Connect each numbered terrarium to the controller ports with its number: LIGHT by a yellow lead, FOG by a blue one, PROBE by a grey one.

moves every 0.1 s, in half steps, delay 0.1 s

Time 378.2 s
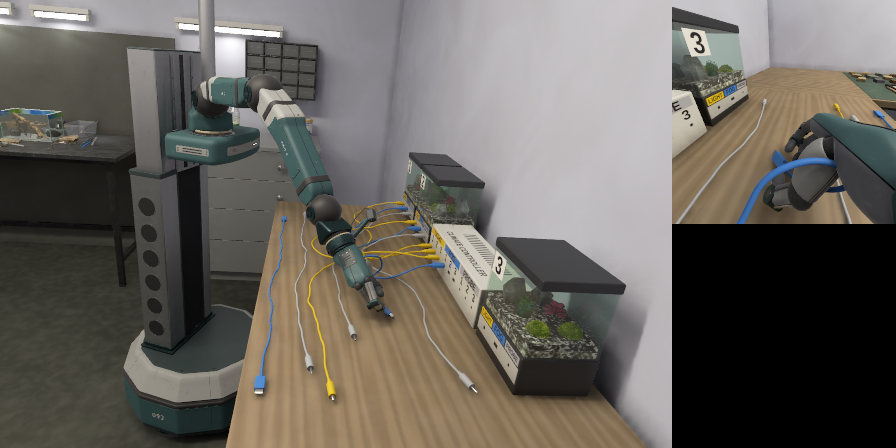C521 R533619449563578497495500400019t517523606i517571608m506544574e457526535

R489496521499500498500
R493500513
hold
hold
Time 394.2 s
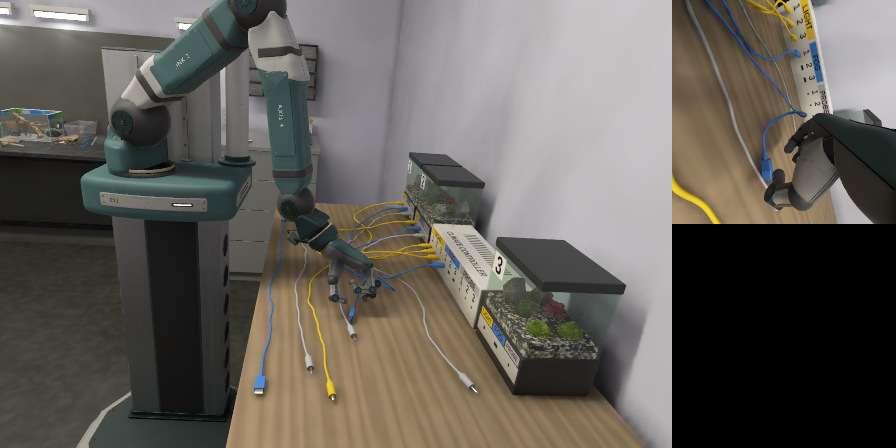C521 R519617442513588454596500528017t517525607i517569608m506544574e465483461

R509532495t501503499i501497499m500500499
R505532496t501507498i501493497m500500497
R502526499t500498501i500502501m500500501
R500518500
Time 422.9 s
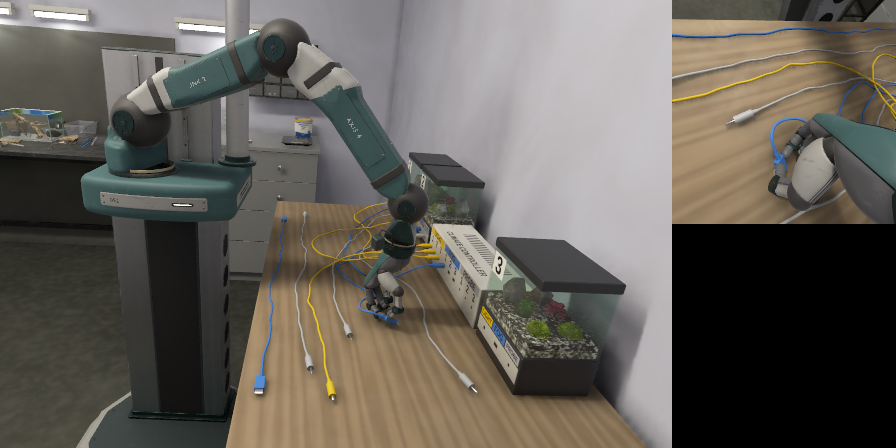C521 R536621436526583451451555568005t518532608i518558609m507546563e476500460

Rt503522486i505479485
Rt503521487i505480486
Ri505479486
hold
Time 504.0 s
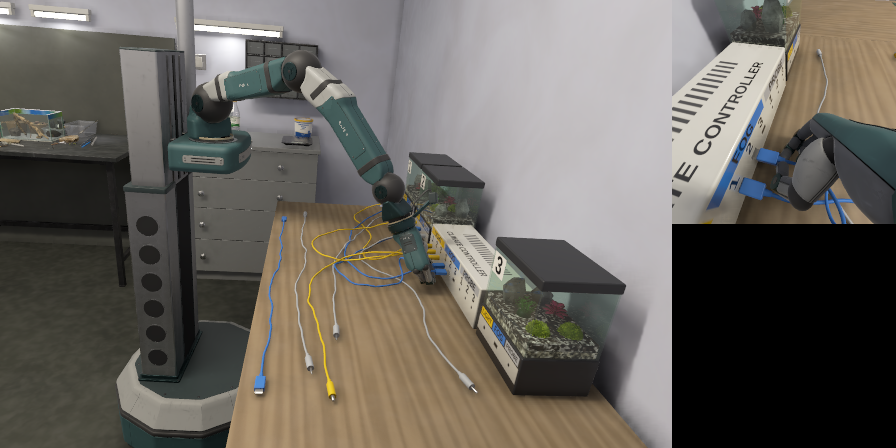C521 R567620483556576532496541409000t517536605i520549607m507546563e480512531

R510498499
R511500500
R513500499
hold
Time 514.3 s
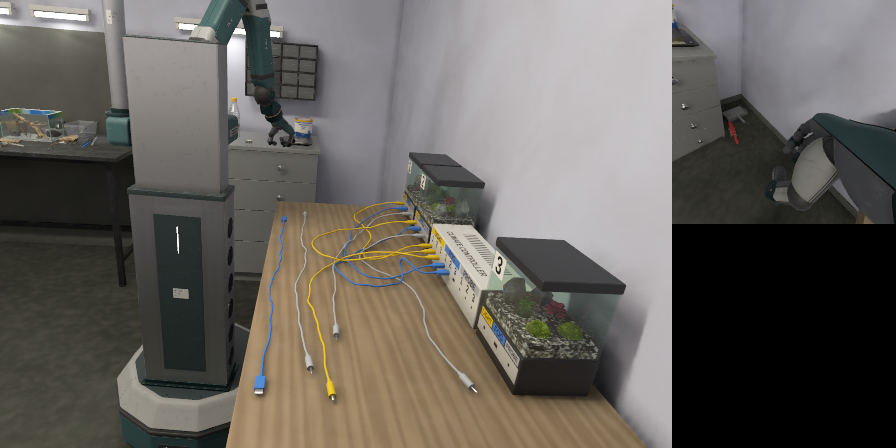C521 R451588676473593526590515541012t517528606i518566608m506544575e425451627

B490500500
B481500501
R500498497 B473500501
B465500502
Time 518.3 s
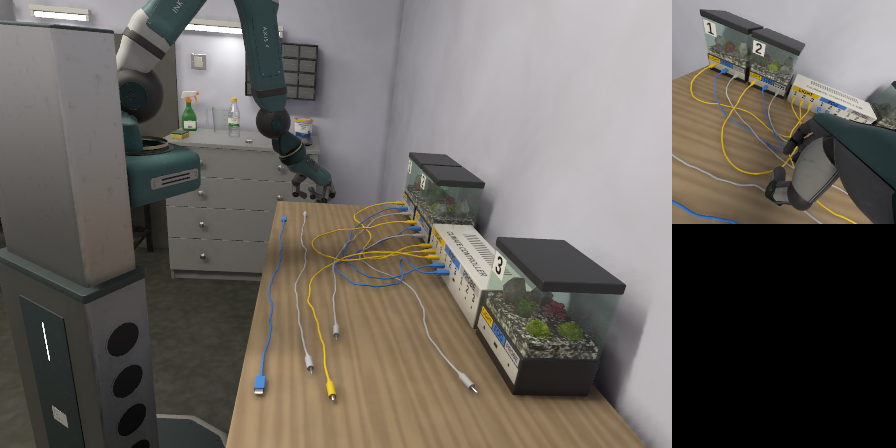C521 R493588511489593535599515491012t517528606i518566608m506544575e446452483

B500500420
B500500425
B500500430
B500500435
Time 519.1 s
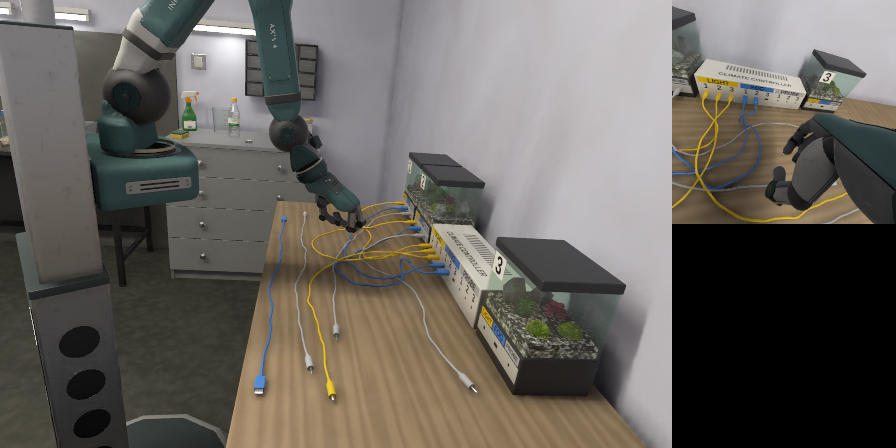C521 R509588470504593537587515453012t517528606i518566608m506544575e455452461

B500500475
R500500500 B500500485
R498500502
hold
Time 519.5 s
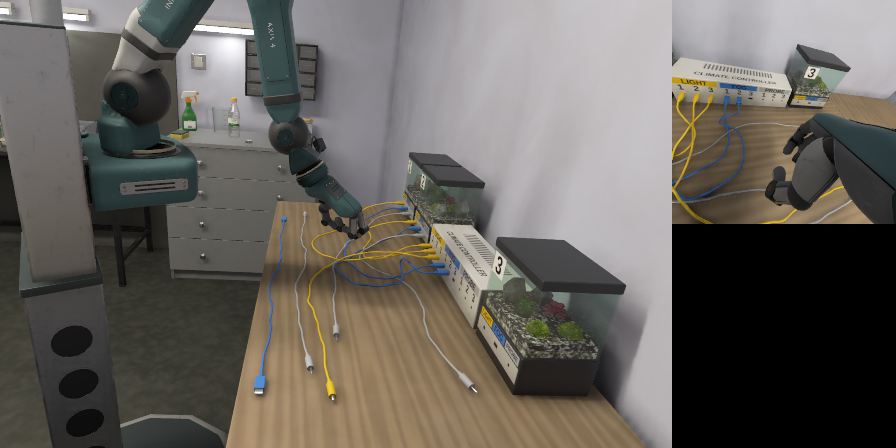C521 R510588462506593536584515448012t517528606i518566608m506544575e455451457

R500500500
hold
hold
hold
R510506488496498499500
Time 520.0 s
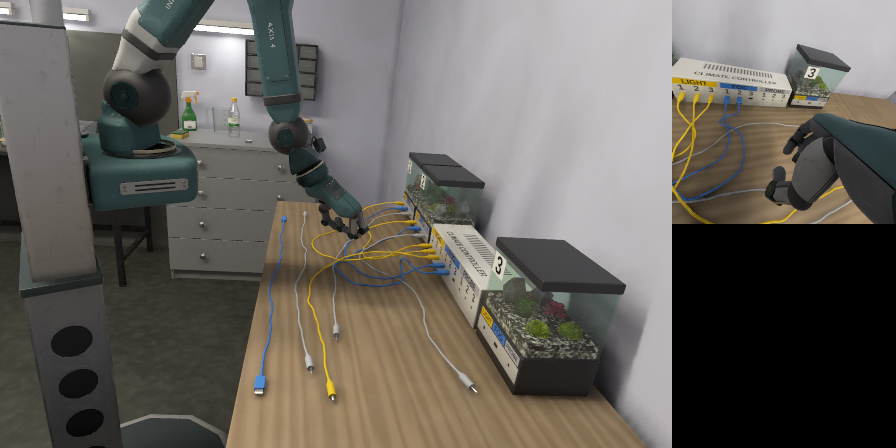C521 R510588463506593536584515448012t517528606i518566608m506544575e455452457

R525512471489494498500
R545524449484488499500
R562532429475482499500
R571536415471476497500
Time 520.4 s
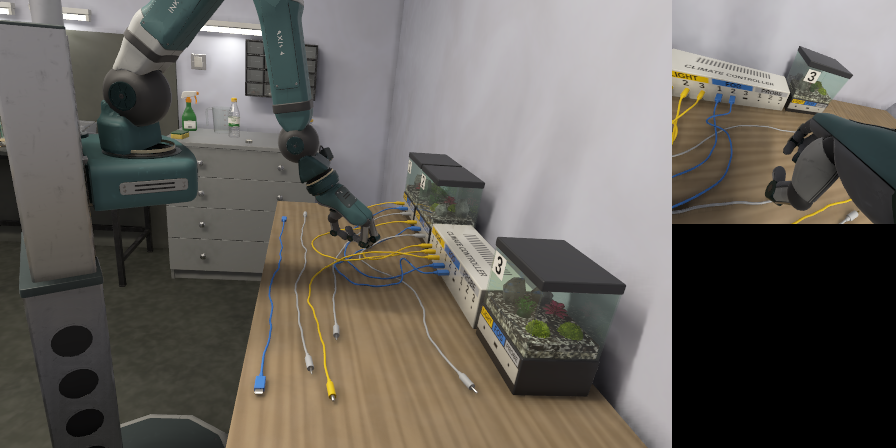C521 R517592455505596528588509453012t517528606i518566608m506544575e460454454

R576536408467474498500
R578536406467474498500
R577534404465472500500
R577532404465470500500
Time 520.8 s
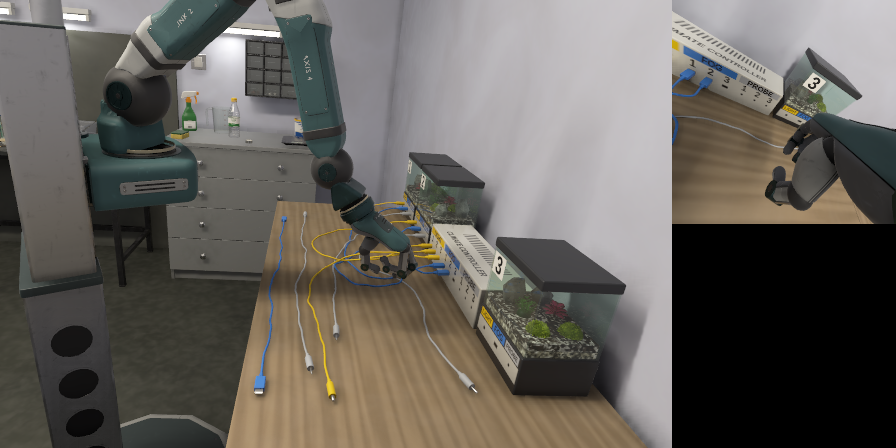C521 R531599438503600509594500467012t517528606i518566608m506544575e470464446

R577532404465470500500
R576538406466470502500
R575542410466470502500
R571546415466470504500
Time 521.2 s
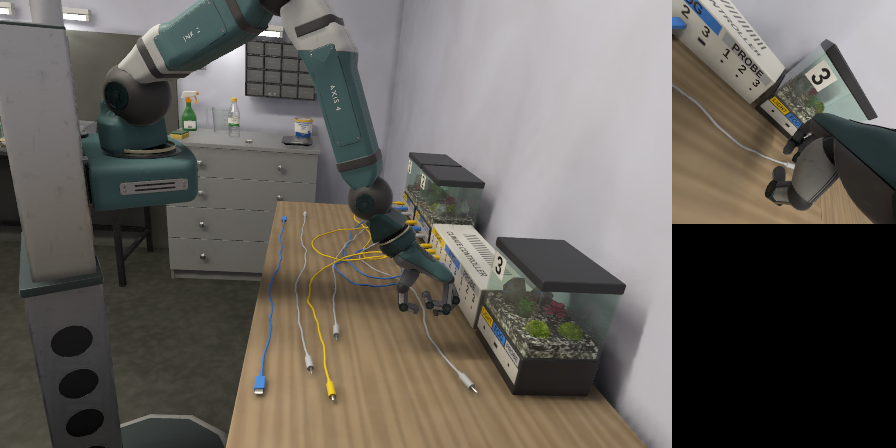C521 R550607415501598482600497492012t517528606i518566608m506544575e479477437

R565548422468472504500
R546538442476480503500
R528524466486488501500
R515510483492494500500
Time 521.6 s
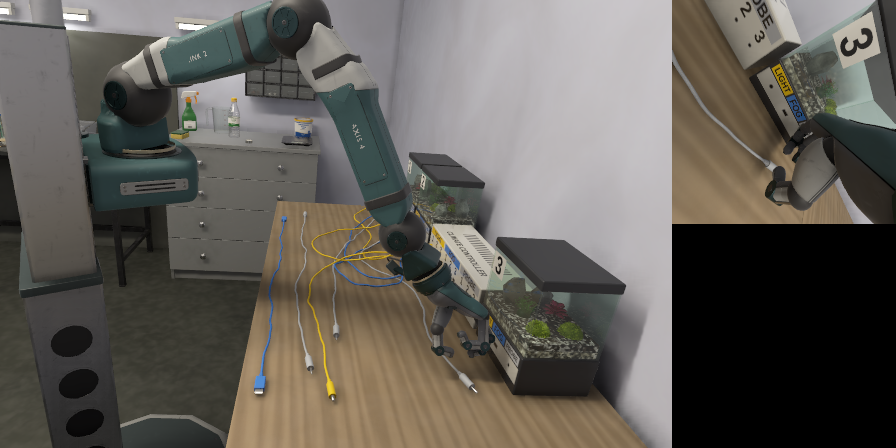C521 R561616401503593465600500509012t517528606i518566608m506544575e485492431

R507504493
hold
hold
hold
R500512498
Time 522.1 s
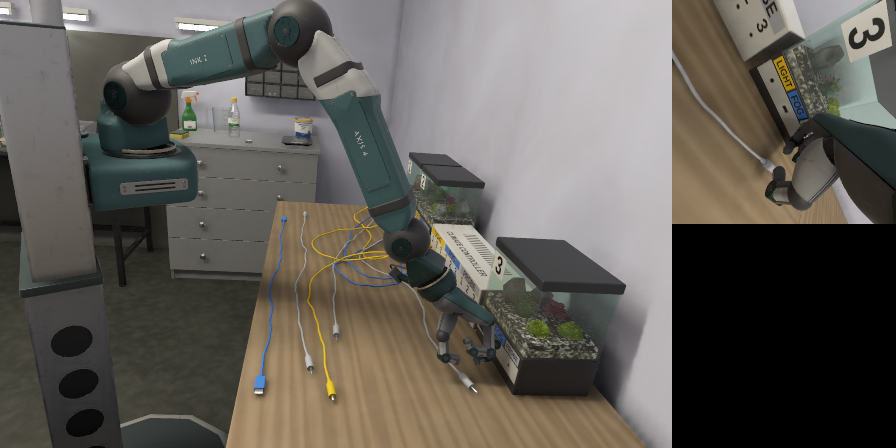C521 R563617399504592461599500511012t517528606i518566608m506544575e486495430

R501524496
R503530493
R501528496
R500524498
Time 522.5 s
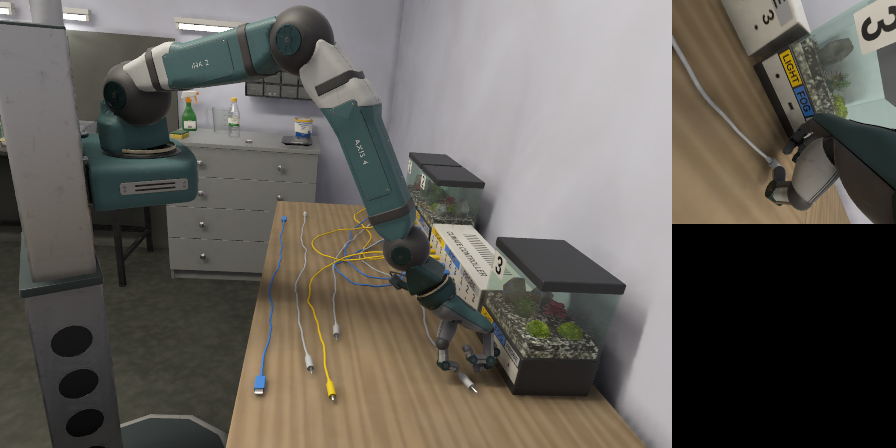C521 R564621398504592461599500511012t517528606i518566608m506544575e487498429

R500518500
R500512500
R500506500
hold
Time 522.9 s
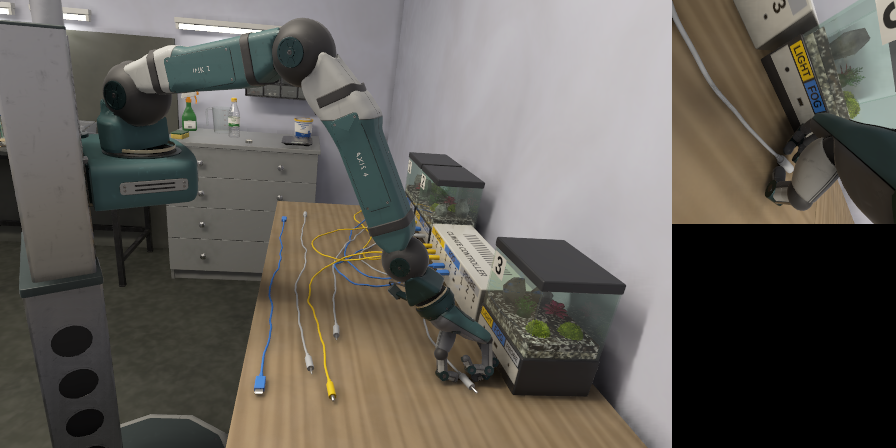C521 R564625397504592461599500511012t517528606i518566607m506544575e488502429

Ri500501501
Rt500499500i499501501
hold
Rt500505500i500496501
Rt500505500
Ri500496500
R498504500i500495500
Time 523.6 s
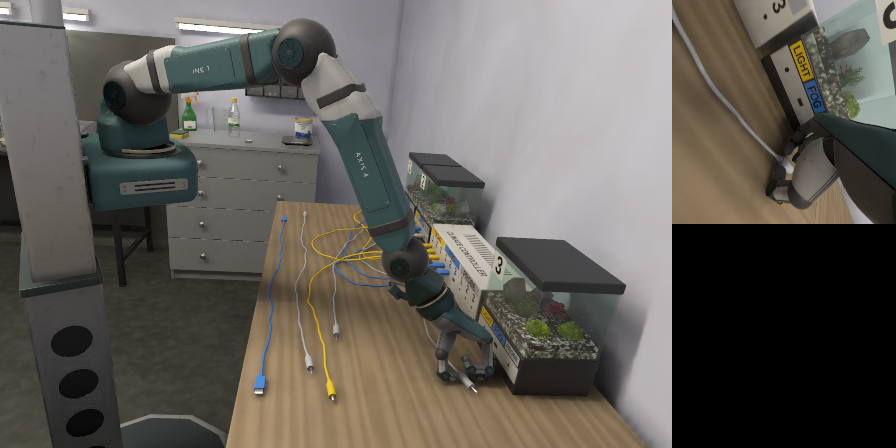C521 R564625398504592461599500511008t517530606i518564608m506544574e488502429

Rt500502500i500495500
hold
Rt500502500i500496500
Rt500503500i500496501
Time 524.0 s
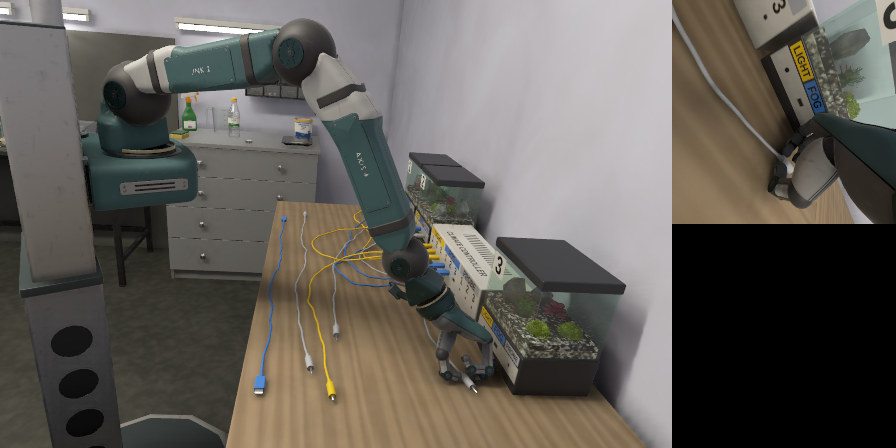C521 R564625398504592461599500511003t517533606i518560607m506544574e488502429

Rt501500500i500498501
Rt501507496i501493496m500500498
Rt502516490i503485490m500500497
Rt503522485i505480485m500500497
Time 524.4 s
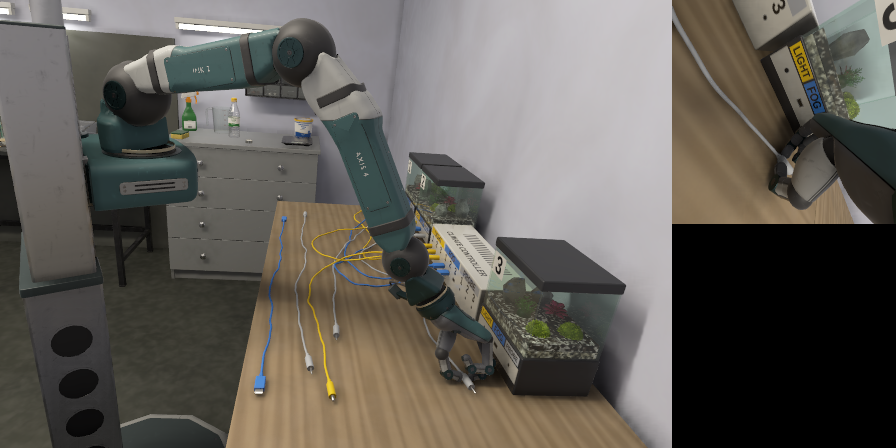C521 R564625398504592461599500511001t518534606i518558608m506543574e488502429

Rm500500497
Rt503521487i505478485m500500497
Rm500500497
Rm500500497
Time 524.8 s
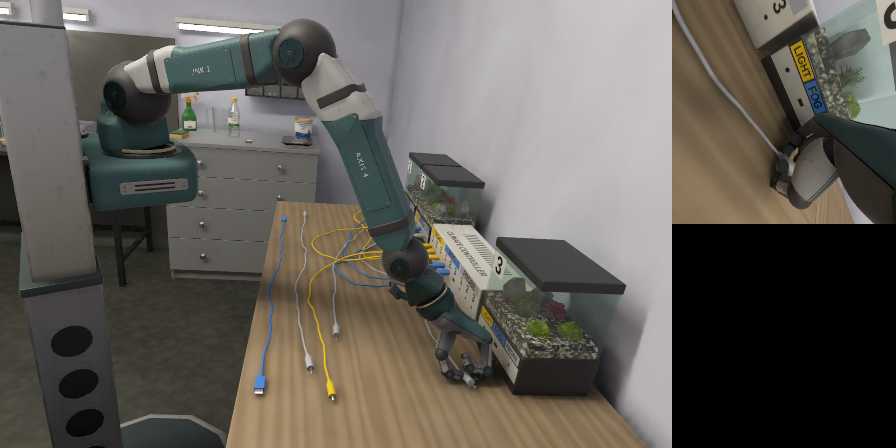C521 R564625398504592461599500511000t518537604i519557607m506544570e488502429

Rm500500497
hold
R498502498i505479484m500500497
R496496499
R494486501
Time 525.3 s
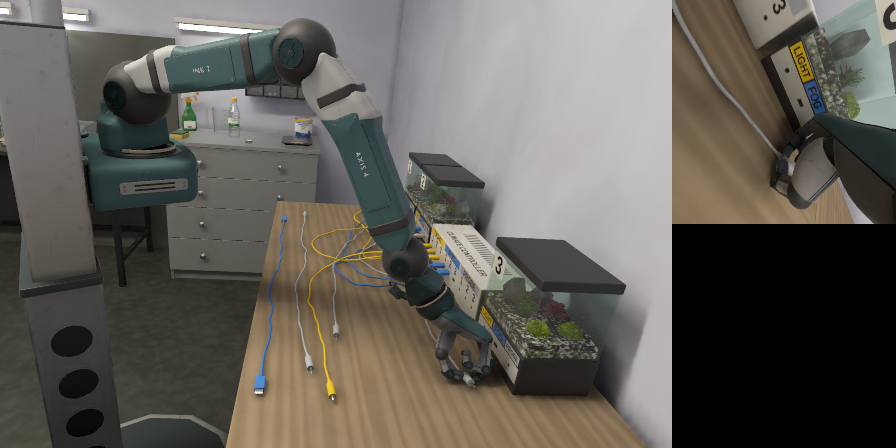C521 R564625398504592461599500511000t518537605i519557607m506544566e488502429

R490470512497494505500t502519488i505480485m500501498
R484462525494484511500t502515491i504483488m500501498
R485460548488470521500t501511494i503486491m500501497
R490462565485458527500t500508497i502489494
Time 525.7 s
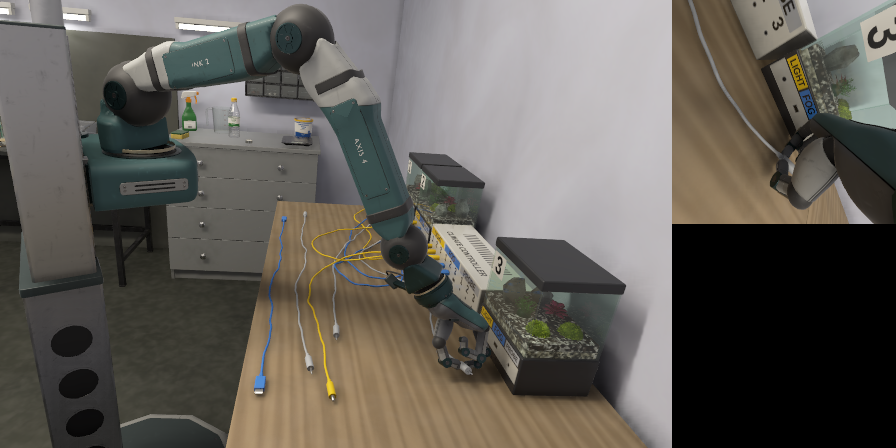C521 R562620400503591459599504516000t518537605i519557607m506544563e487496430

R499462578483450530500t501509496i503488493m500501499
R505464580484446532500t501512494i503486491
R510470582483444530500t502515492i504484489m500500501
R510478582485444529500t502517490i504482487
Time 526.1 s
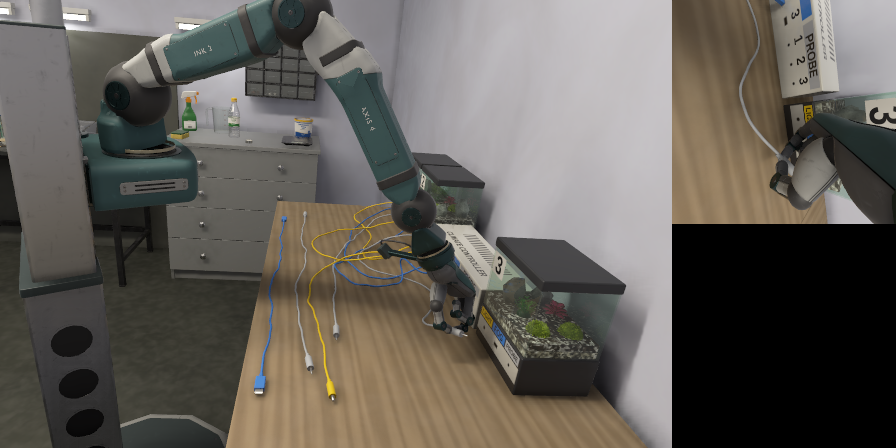C521 R561612415501586448584528547000t518536605i518557608m506545562e486487439

R510494582485444529500
R509510580487442527500
R509522580486442525500t502515492i503484488
R509526580488442525500t503517491i504482487
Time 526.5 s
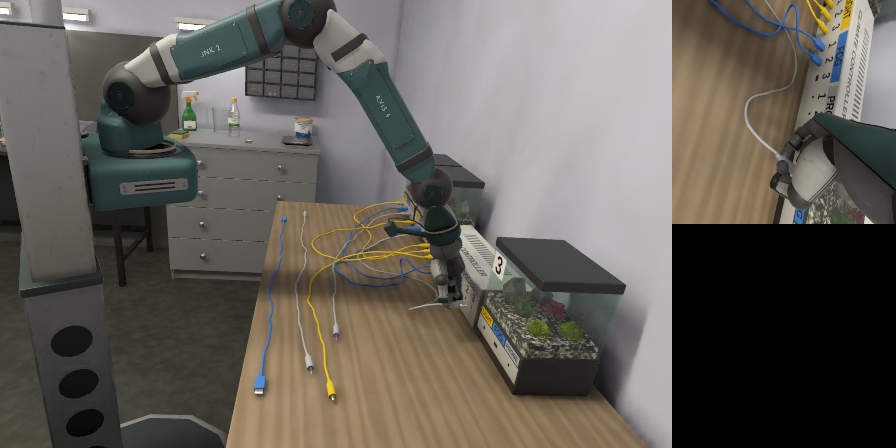C521 R563610432507580440550549571000t517536605i519556608m506545562e488488448

R508526576490444524500t503519489i504481485
R507526570492448522500t503521487i504479483
R506520552495460517500i505479483
R504514534496474511500
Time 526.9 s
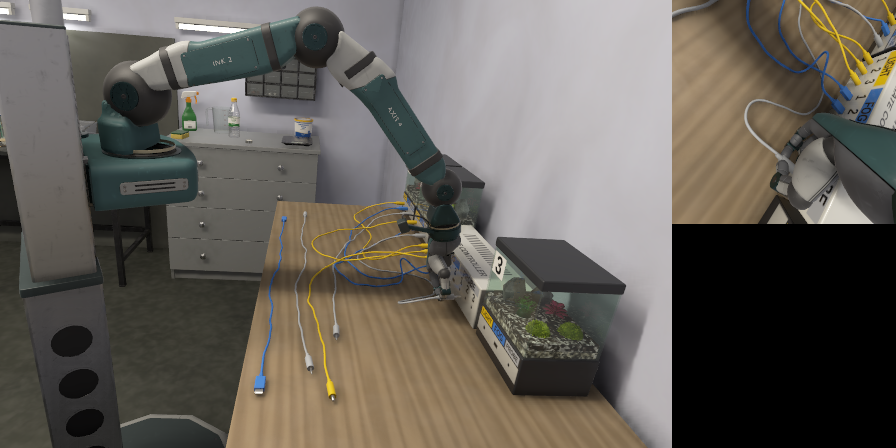C521 R565615447519577440508560580000t517537605i519556608m506545562e492496457

R503508518499488504500t503519489i504480484
Rt503515492i504483487m500501499
R500500502500500500500t502511495i503486490m500501498
Rt502508497i502489493
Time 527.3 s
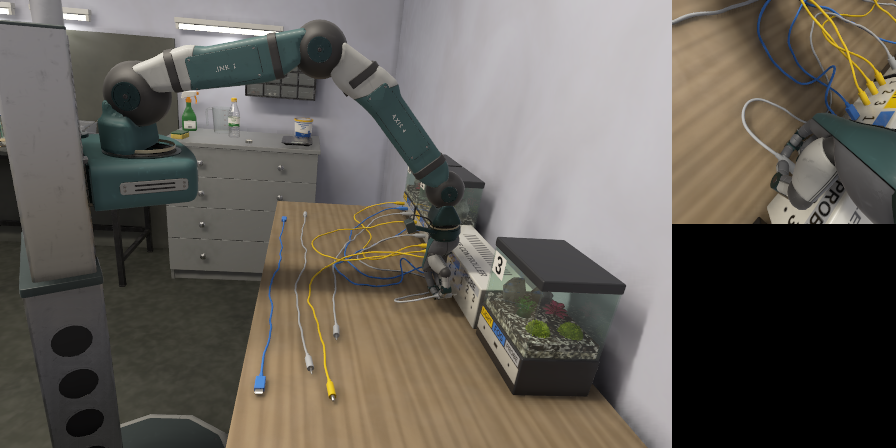C521 R565617452522578441496561579000t517537605i519556608m506545562e493499460

Rm501500500
Rm500499501
hold
hold
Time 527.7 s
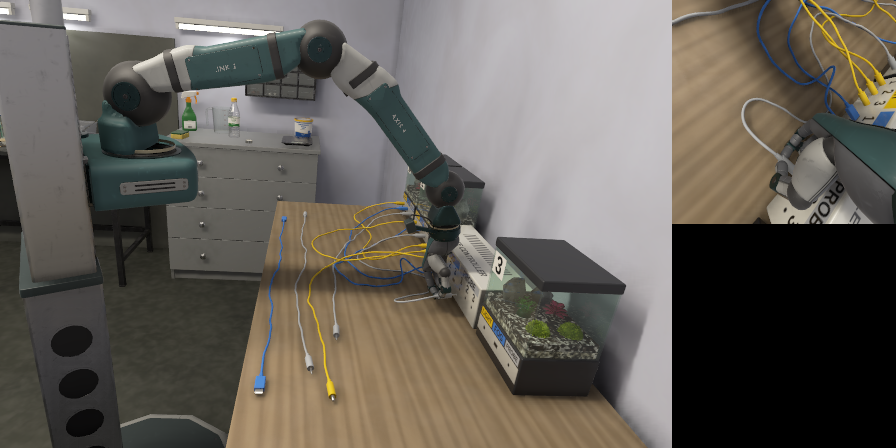C521 R565617452522578441495561579000t518536606i519556608m507546561e493499460

hold
hold
hold
R505502495501506496500
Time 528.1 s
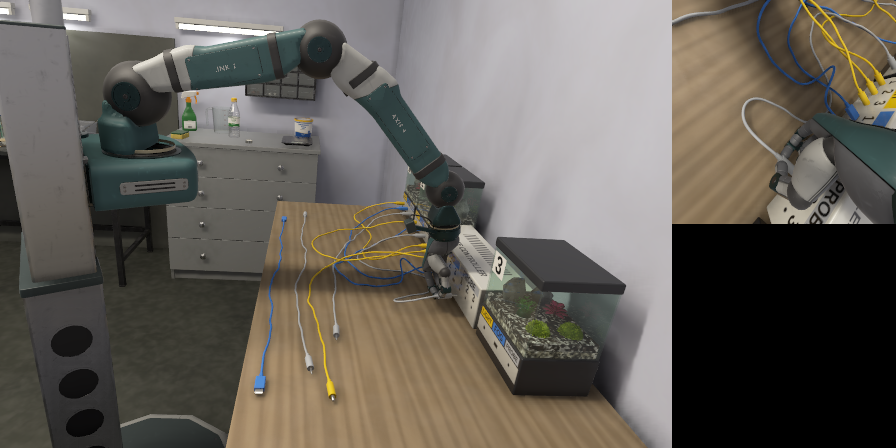C521 R565617452522578441496561579000t518536606i519556608m506545562e493499460

R511504492501512494500
R513504495501508496500
R514502499
R511500502
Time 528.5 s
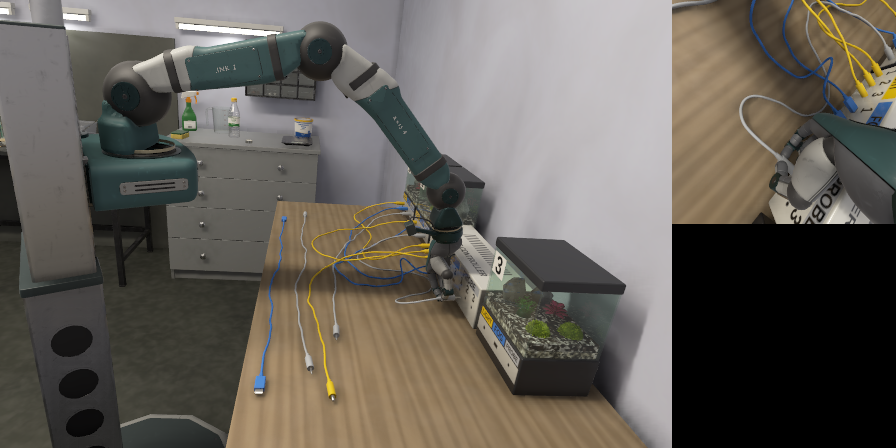C521 R567618451521577440502561579000t518536606i519556608m506545562e493500459

R510500500
R510500500
R510500500
R508500500
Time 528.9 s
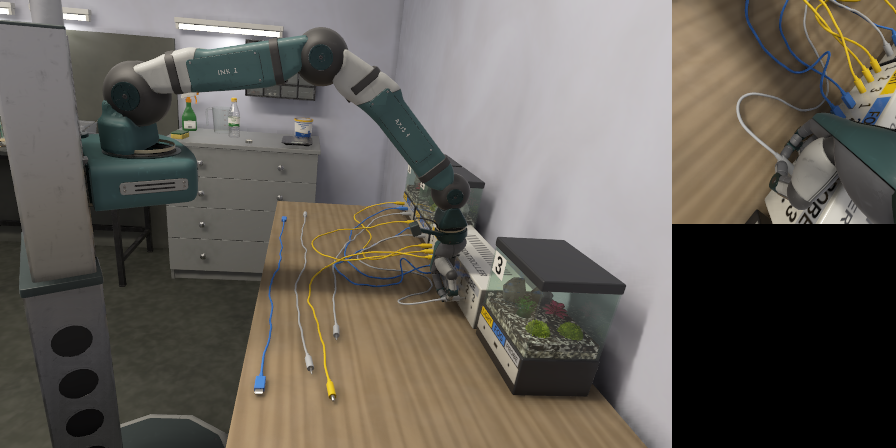C521 R570618451521577440501561579000t518536606i519556608m506545562e494503459

R508498500t501512494i503487490m500500501
Rt501514493i503485489
Rt501516491i504483487
Rt501518490i504482485
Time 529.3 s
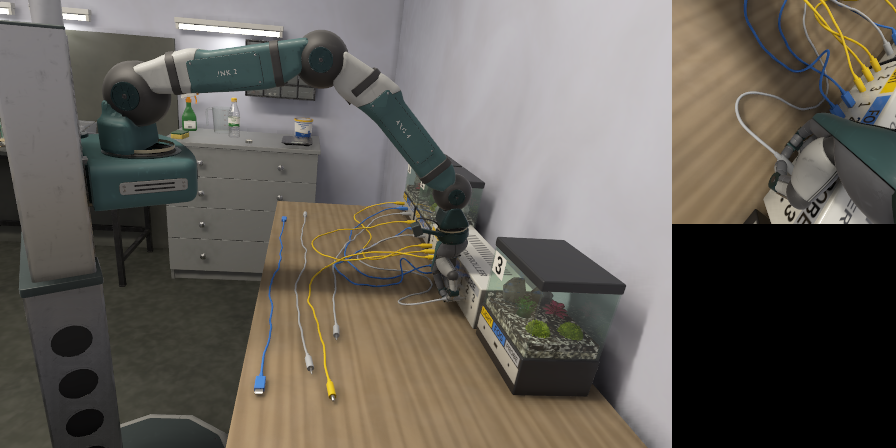C521 R570618451521577440501561579000t519536606i519556607m506545562e494503459

Rt502520488i505480483
Rt502521487i505479482
R508498500t502521488
R506498501
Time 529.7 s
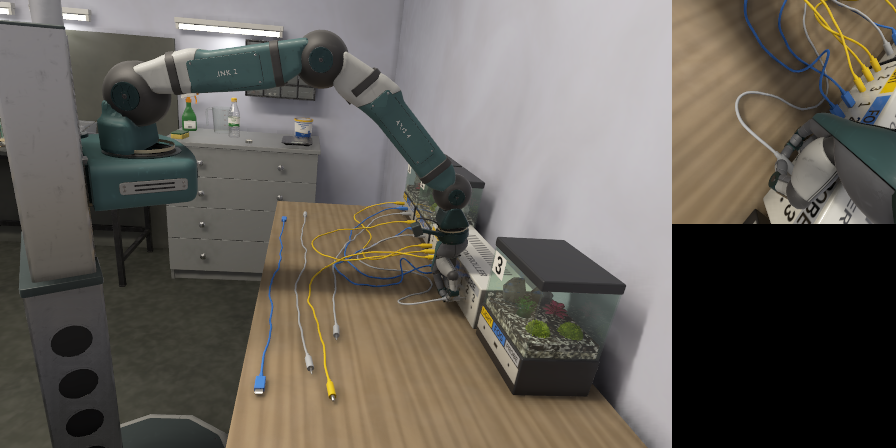C521 R570618451521577440501561579000t519536605i519556607m506545563e494503459

R504496499
R504496499
R502498502
R500496500
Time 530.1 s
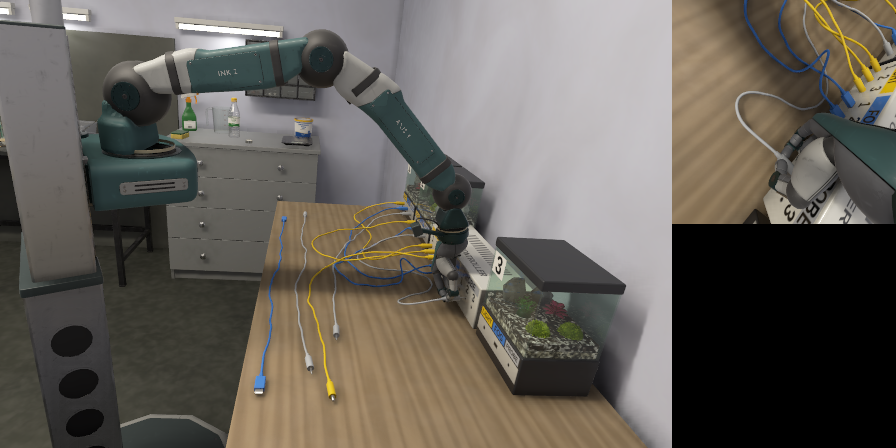C521 R570618451522577440501561579000t519537605i519556607m506545563e494503459

R502494500
R500498498
R499502496
R500504498t501519490i505480483
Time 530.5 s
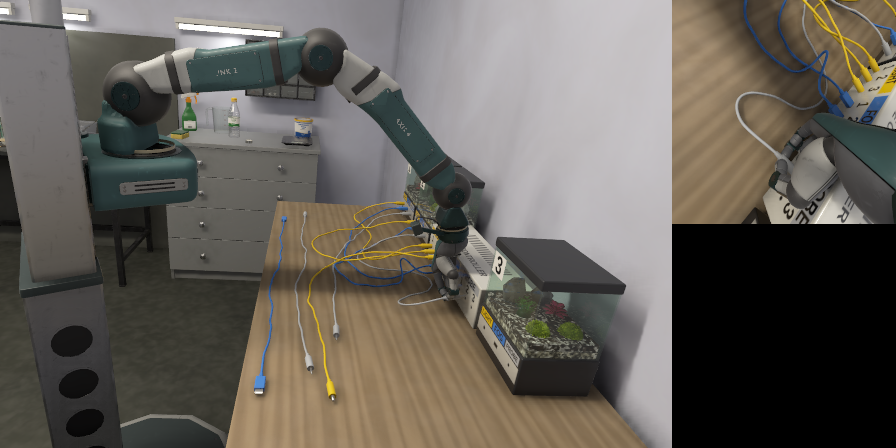C521 R570617451522577440501561579000t519537605i519556607m506545563e494503459

R502504502t500515493i504483487m500500499
R504502501t499511495i503486489m500501498
Rt499508497i503488491
R504498501t499511495i503486489m501500500
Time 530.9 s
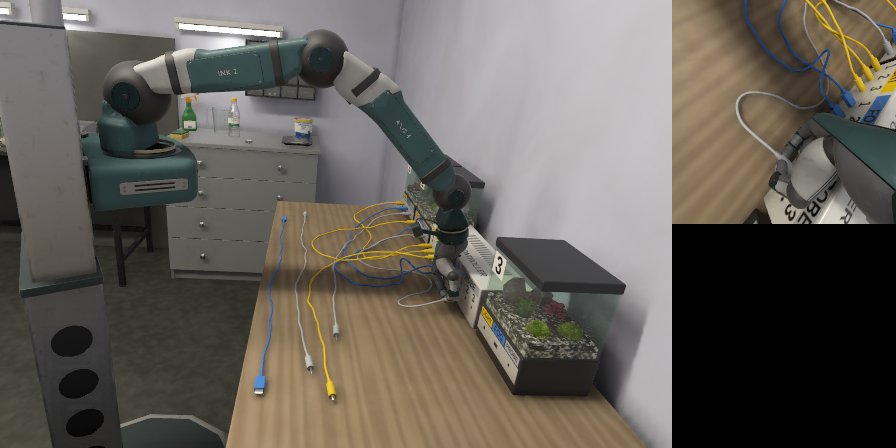C521 R570618451522577440501561579000t519536606i519556607m506545562e494503459

R504498501t500514493i504484488m500499501
R502498500t500517491i504482486
R502500500t501520489i505481484
Rt501522487i505479482
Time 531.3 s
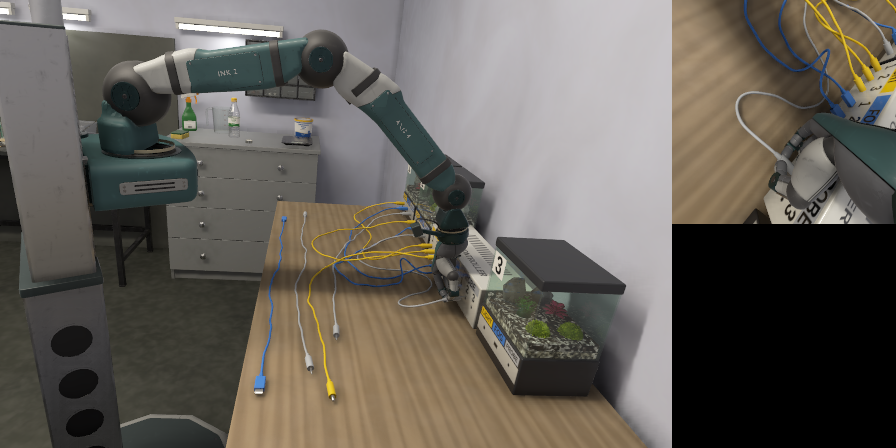C521 R570618451522577440501561579000t519536606i519556607m506545562e494503459

R500502502
R498502502t501521488m500500501
R500500502
R504500501t501517491i505481485
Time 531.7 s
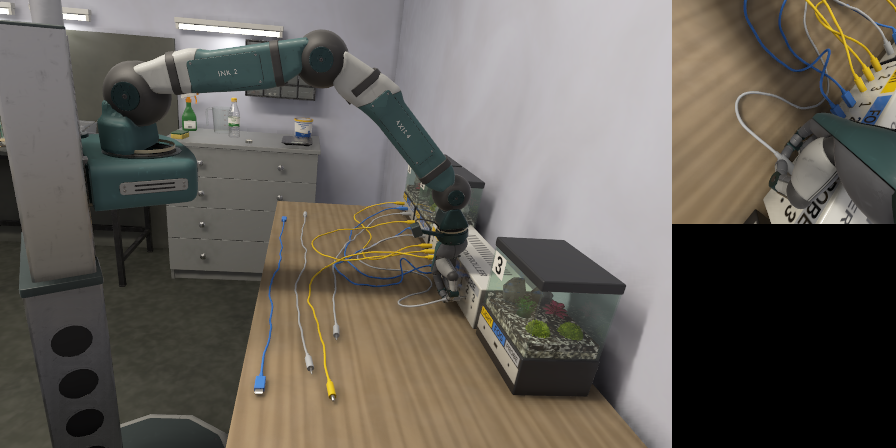C521 R570618451522577440501561579000t519536605i519556607m506545562e494503459

Rt500513494i503484488m500501498
R506498499t499510496i503487490
Rt500512494i504485488m500500499
R502496502t500515492i504483487m500500501
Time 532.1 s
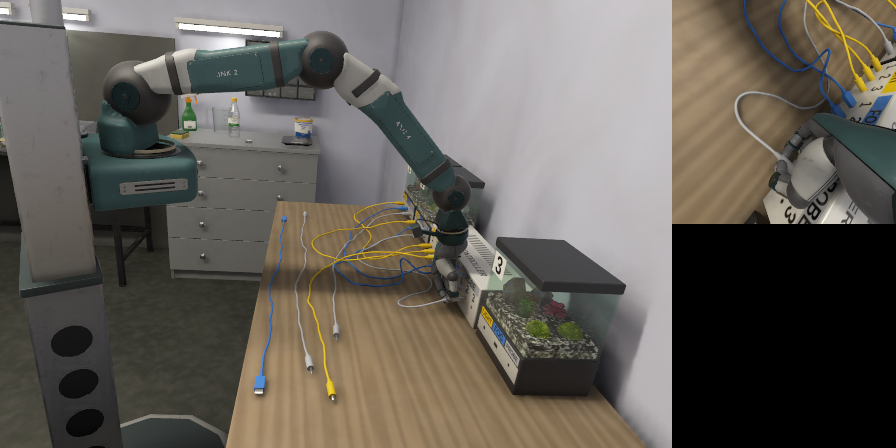C521 R570619452521577440501561579000t519536606i519556607m506546561e494504459

R501496504t501518490i505481485
R503496504t501520488i505480483
R500496500t501521488i505479482
R500496500
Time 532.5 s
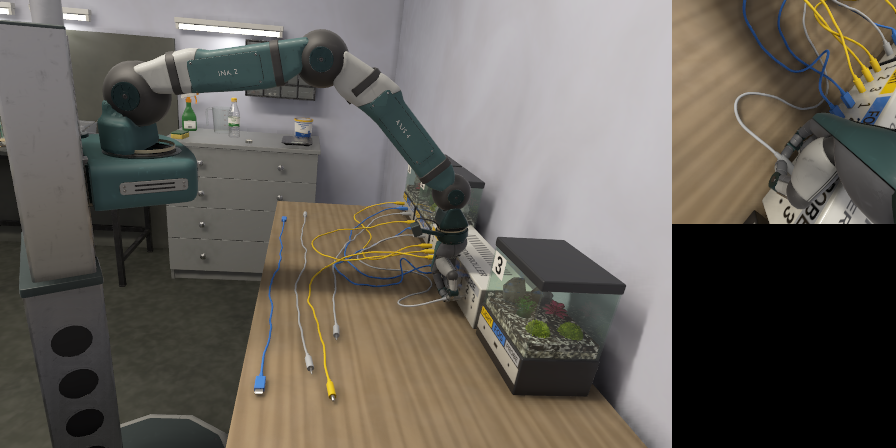C521 R570618452522577440501561579000t519536606i519556607m506546562e494503460

R502498500
Rt500517491i504481485
R504500499t500513494i504484488m500500499
R504502501
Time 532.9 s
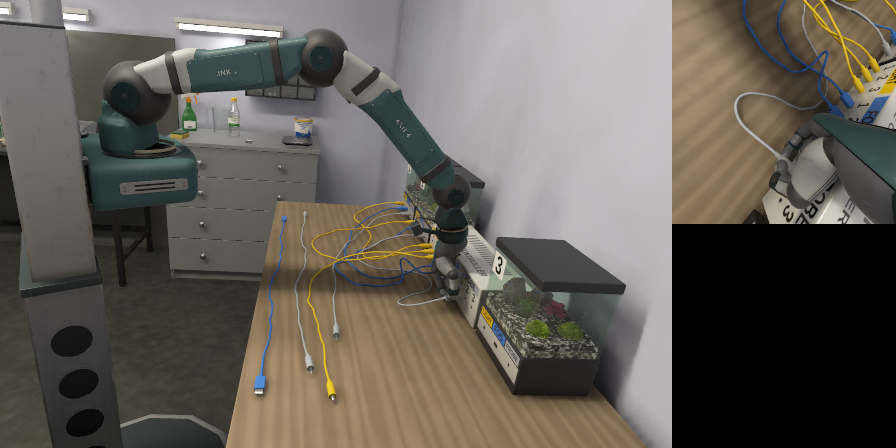C521 R570618452522577440501561579000t519536605i519556607m506546562e494503460

Rt500516492i504482486m500499500
R504498499t501519490i505480484
R502494498t501521488i505479482m500500501
R502498500
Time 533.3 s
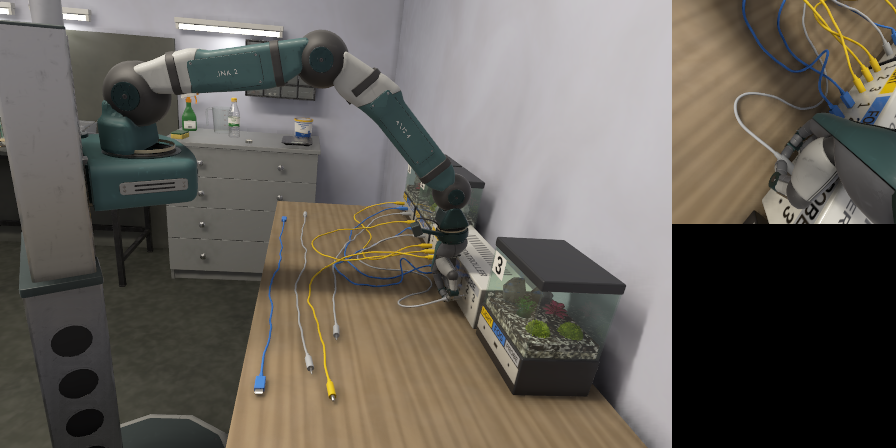C521 R570618452522577440501561579000t519536606i519556607m506545562e494503460

R502502502
R504502501
hold
R506500501
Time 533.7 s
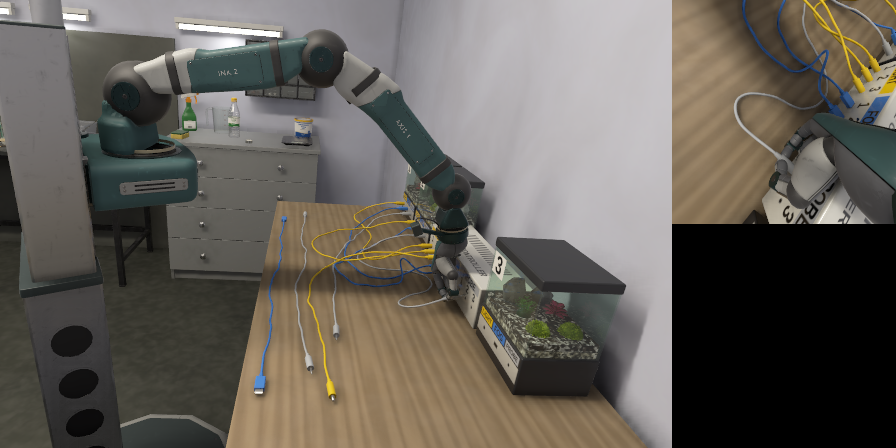C521 R570618452522577440501561579000t519537606i519556607m506545562e494503460

R504498499
R502496498
hold
R506498499
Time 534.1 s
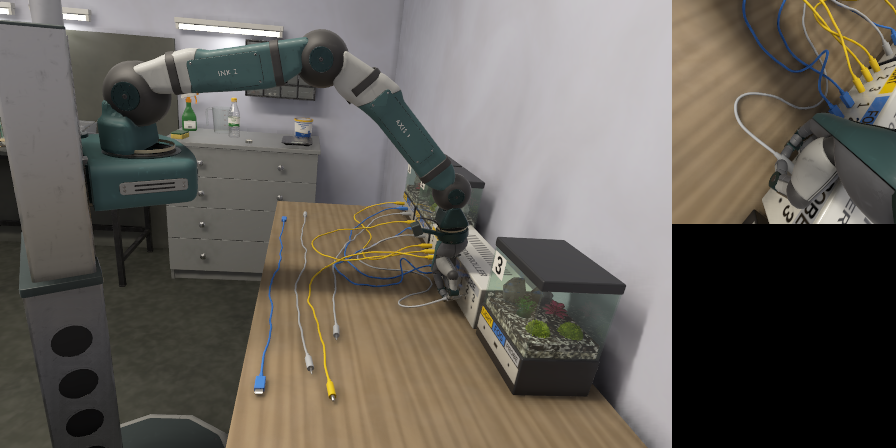C521 R570618452522577440501561579000t519537606i519556607m506545562e494503460

hold
hold
R508498500
R506498497
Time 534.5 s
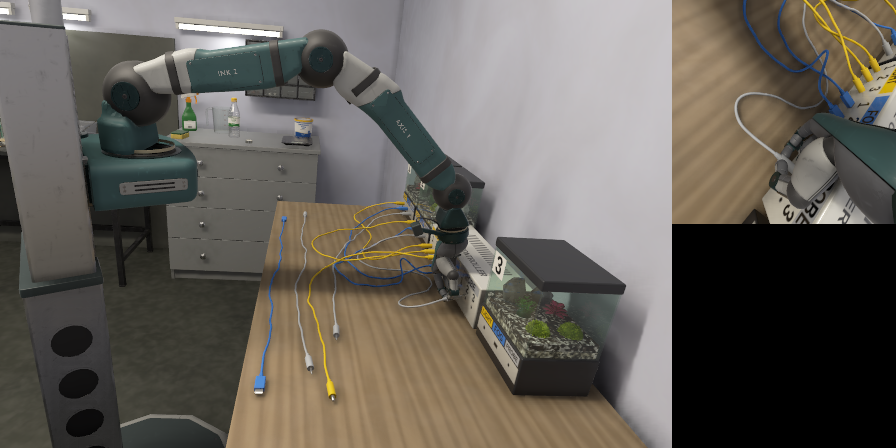C521 R570618452522577440501561579000t519537606i519556607m506545562e494503459

R504496497
hold
hold
R506500501
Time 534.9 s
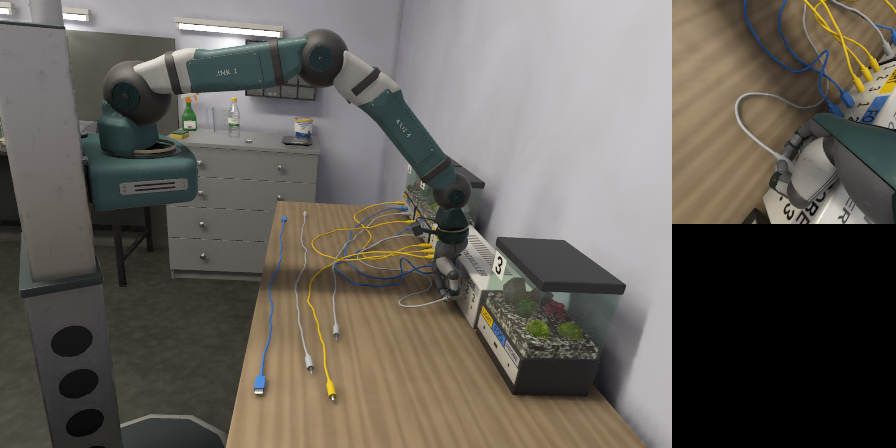C521 R570618451522577440501561579000t518537605i519556607m506545562e494503459

R508500500
hold
R506498497
R504498497
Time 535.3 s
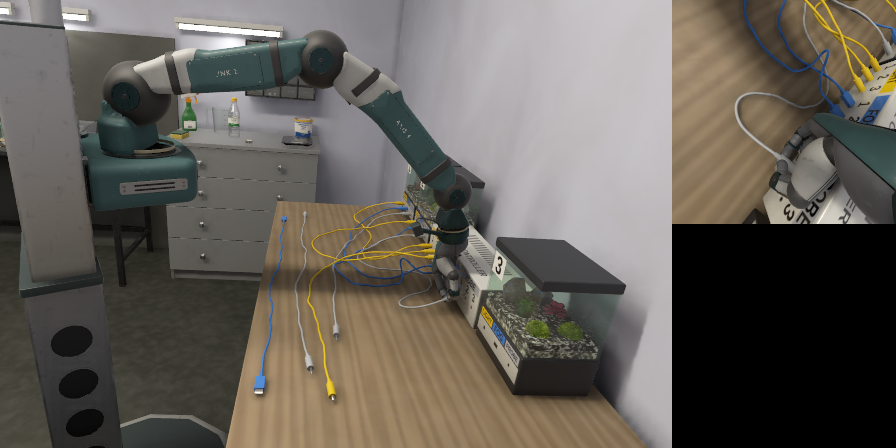C521 R570618451522577440501561579000t519537605i519556607m506545562e494504459

hold
hold
R506498501t501520489i505478481
R508498500
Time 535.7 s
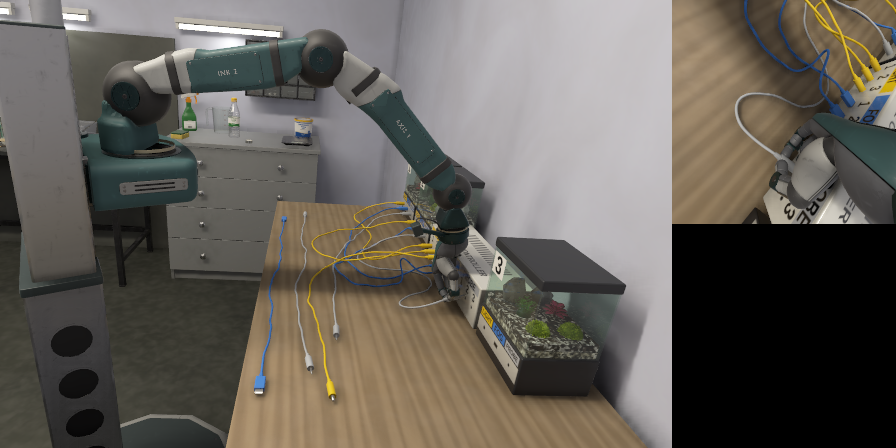C521 R570618451522577440501561579000t518537605i519556607m506545562e494503459

R508498498
R506500497
R504500499
hold
